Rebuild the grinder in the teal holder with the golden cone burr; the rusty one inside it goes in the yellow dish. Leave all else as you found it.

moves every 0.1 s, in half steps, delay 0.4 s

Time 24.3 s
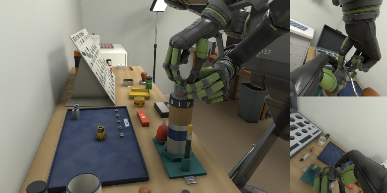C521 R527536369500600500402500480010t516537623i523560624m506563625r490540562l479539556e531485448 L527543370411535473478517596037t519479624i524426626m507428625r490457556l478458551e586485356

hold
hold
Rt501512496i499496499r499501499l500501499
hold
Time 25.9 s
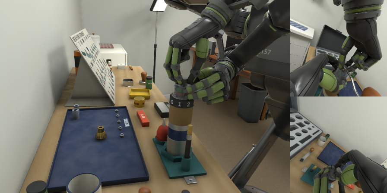C521 R527536369500600500402500480010t516536623i523559624m506562626r490542556l478542551e531485448 L528543370410535473478517596037t520479624i524426626m508428625r490457556l478458551e586486356

Rt501519492i499493497m500487493
L504510504
Ri499494498 L507518505504500496500
L509528505505500493500
L509528505t496485496
hold
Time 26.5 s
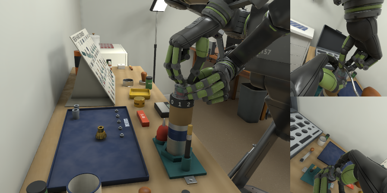C521 R527536369500600500402500480009t516536624i523558624m507562626r490543556l478542551e531484448 L528543370410535473477518596037t520479624i524426626m508428625r490457556l478458551e586486356

L505524506503502494500
hold
L504522504
R500490500
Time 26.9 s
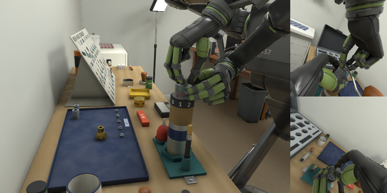C521 R527536369500600500402500480009t516536623i523558624m507562626r490543556l478542551e531485448 L528544370411535472477517596038t523478624i524425626m509425625r490457556l478458551e585487356

R500486500
hold
Rt500516495i499496499m499489495
Rt500513495i500498499m499490495
Rt500512496
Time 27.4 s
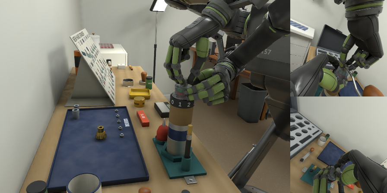C521 R527535369500600499402500480009t516536623i523558624m507562626r490543556l478542551e531484448 L528544370411536473478517596038t523478624i524425626m510425625r490457556l478458551e585487356

hold
hold
R502502500
R502504500
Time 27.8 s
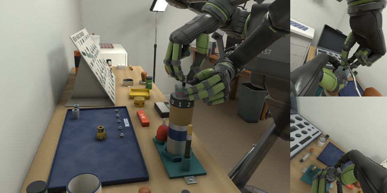C521 R527534369500600499402500480009t515536623i524558624m506562626r490543556l478542551e531484448 L528544370411536473478517596038t523478624i524425626m510425625r490457556l478458551e585487356

hold
Rt501515495i499497499m500489495
Rt501513496i499498500m500490496
hold
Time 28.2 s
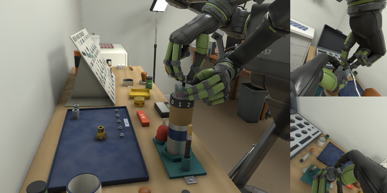C521 R527534369500600499402500480009t515536623i524558624m506562625r490543556l478542551e531484448 L528544370411536473478517596038t523478624i524425626m510425625r490457556l478458551e585487356

R500496500t501512496
R500494500t501511496
R500490500i500498499m499490495
R502488498
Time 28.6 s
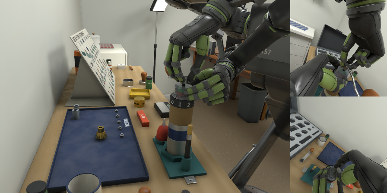C521 R527535369500600499402500480009t515536624i523558624m506562626r490543556l478542551e531484448 L528544370411536473478517596038t523478624i524425626m510425625r490457556l478458551e585487356

R502490498t501513496i499497499
Rt500510497i499499500m500491496
hold
hold
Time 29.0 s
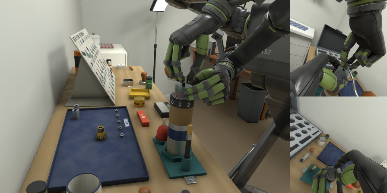C521 R527534369500600499402500480009t515536623i524558624m506562626r490543556l478542551e531484449 L528544370411536473478517596038t523478624i524425626m510425625r490457556l478458551e585487356

Ri500498499
hold
R500496502
hold
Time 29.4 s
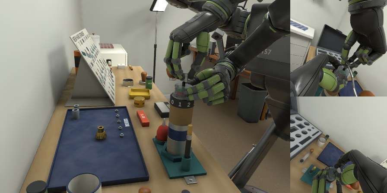C521 R527533369500600499402500480010t516536624i523559625m506562626r490543556l478542551e531483448 L528544370411536473478517596038t523478624i524425626m510425625r490457556l478458551e585487356

hold
hold
R502490500t500512496i499497499 L504518504t497493499i499506499m498506499
R500482504m500490496 L502512502t499500500i500501500m500501500
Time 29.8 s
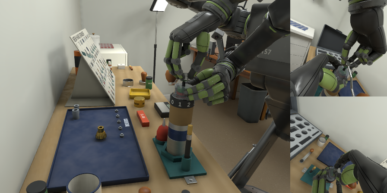C521 R526533369500600499402500480010t516536624i524559624m506562626r490543556l478542551e531483449 L528544370411536473478517596038t523478624i524425626m510425625r490457556l478458551e585487356

R498476520500498500500 L500508502t500502500i500498500m500498500
R496482541502494500500t500515495i499495499m499489495 L500500502t499504500i500496500m500496500
R494500559502492500500t501517494m499488494 L498494502t496511501i500490500m499491500r500501502l500501501
R491518571500492500500t501519493i499493498m499487493e471508571 L498488502502500500500t492518500i499488499m498486499r500504503l501503503
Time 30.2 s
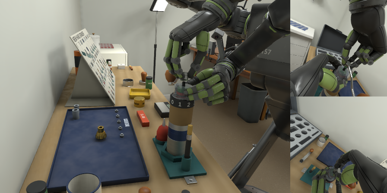C521 R527532369500600499402500480010t515536624i523559624m506562626r490543556l478542551e531483449 L528544370411536473478517596039t524478624i524424626m510424626r490457556l478458551e586486356

R489528577500492500500e473510577 L498486500t492515500m497491500r500501505l500501504
R491530577500492500500e476514579 L500484500t495506500i499497500m497497500r500501504l500501503
R491530575502492500500e480518578 L506486501m498502500r499499505l501501505
R491530573502492500500t500515494i499496498m500489494e483520578 L517488504i500501500
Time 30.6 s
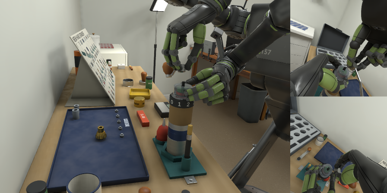C521 R525530378500600500403500476009t515536624i523559624m506562626r490543556l478542551e527482461 L527544370411539474479516596054t522486625i525417626m510416626r490458557l478459551e586485355

R491532573502492500500t500512496i499497499m501490496e488524580 L529488507t499499500r500500503l501500504
R491534571500492500500e492524579 L537484510l500500502e505480506
R494548561502492500500t500512496 L550488513502500502500r500500501e504474516
R496558545502494500500 L556498515504498502500r500501501
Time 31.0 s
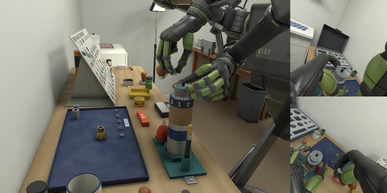C521 R523537395500600500405500470009t515536624i524558624m505561625r490543556l478542551e522486478 L528542371411538474479516596070t516496625i523411626m507411625r490459563l479461557e587483355

R498560524 L549522511508496501500
R501556508 L539546508512494503500e483530512
R502540500 L527558505513494505500e478536520
R502524500500500502500 L518558504512494503500
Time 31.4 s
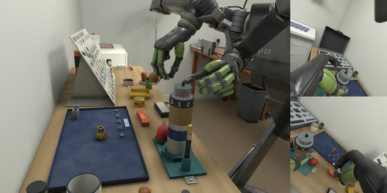C521 R521547409500600500407500464010t515536624i523559624m507562626r490543556l478542551e521492492 L536539373411538474478515597068t515495625i524412625m507412625r490459565l479461560e588480357

R502508500 L515548505510494503500
L512538503508496503500
L510526501506498501500
L508516499
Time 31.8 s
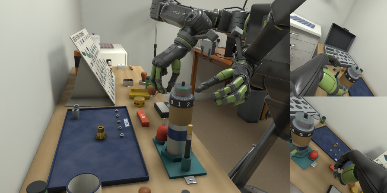C521 R520558411500600500407500464010t515536624i523559624m507562626r490543556l478542551e520497493 L544551375411538474474505596068t515495625i524412625m507412625r490460566l479461560e584487359

L504506500502500500500
L502500500
L502498500
hold
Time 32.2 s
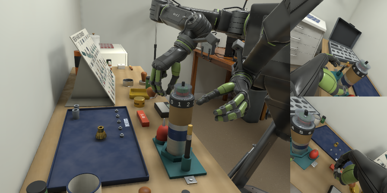C521 R520558412500600500407500464010t515536624i523559624m507562626r490543556l478542551e520498493 L546557376411538474472500596068t515495625i524412625m507412625r490460566l479461560e582493359

hold
hold
R504498498
hold
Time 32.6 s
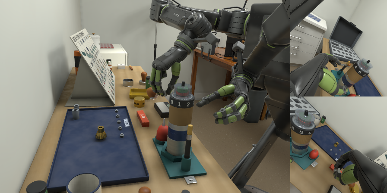C521 R520558412500600500407500464010t515536624i523559624m507562626r490543556l478542551e520498493 L545558376412539474472500596068t515495625i524412625m507412625r490460566l479461560e582493359

hold
Rt501512496i499497499m499489494
hold
hold
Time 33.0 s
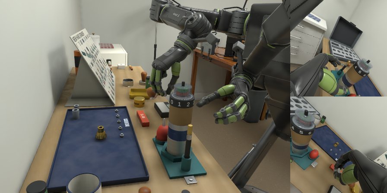C521 R520559411500600500407500464010t515536624i523559624m507562626r490543556l478542551e520498493 L545558376412539474472500596068t515495625i524412625m507412625r490460566l479461560e582493359

R504510500
R504526500
R502538500
R502544498
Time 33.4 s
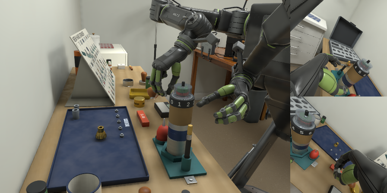C521 R520559411500600500407500464010t516536624i523559624m506561625r490543556l478542551e520498493 L545558376412539474472500596068t515495625i524412625m507412625r490460566l479461560e582493359

R502546498e497520492
R502544500t500515495i499496499
R502536500t500512495i500497499
R504530498t500512496
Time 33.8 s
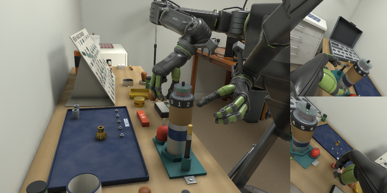C521 R520566411500600500407500464010t516536624i523559624m506561625r490543556l478542551e519502492 L545558376412539474472500596068t515495625i524412625m507412625r490460566l479461560e582493359

R504528498
R502526500
R502522502
R502518500
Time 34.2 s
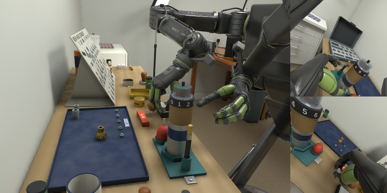C521 R520575411500600500407500464010t516536624i524559624m506561625r490543556l478542551e519507490 L545558376412539474472500596068t515495625i524412625m507412625r490460566l479461560e582493359

R502516500m500491496
R502510500
R502504500
hold
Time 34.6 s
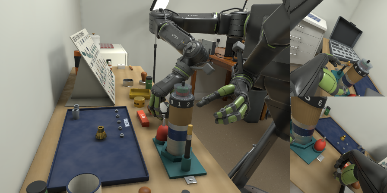C521 R520580411500600500407500464010t516535624i524559624m506561625r490543556l478542551e519510490 L545558376412539474472500596068t515495625i524412625m507412625r490460566l479461560e582493359

hold
hold
R504502500
R502506500
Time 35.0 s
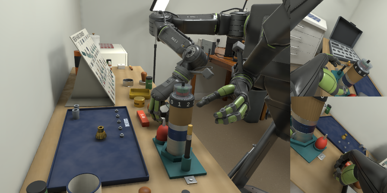C521 R520582411500600500407500464010t516535624i524559624m507561625r490543556l478542551e519511489 L545558376412539474472500596068t515495625i524412625m507412625r490460566l479461560e582493359

R502508500
R502506500e500496496
R502506500t499513495m499492497e500496496
R502506498e500504498
R504510500
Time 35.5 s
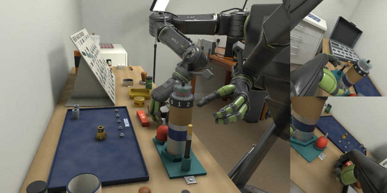C521 R520584411500600500407500464010t516535624i524559624m507561625r490543556l478542551e519512489 L545558376412539474472500596068t515495625i524412625m507412625r490460566l479461560e582493359

R502496500t499515495i499495499m500489496
hold
R502498500t500515495
hold
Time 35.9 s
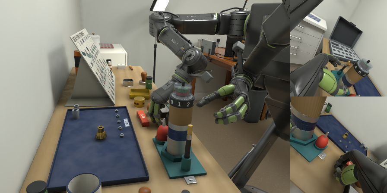C521 R520585411500600500407500464009t516536623i524559624m506561625r490543556l478542551e519512489 L546558376411539474472500596068t515495625i524412625m507412625r490460566l479461560e582493359

hold
hold
Rt500509497i499497499m500493497
Rt500502500i500499500m500499500
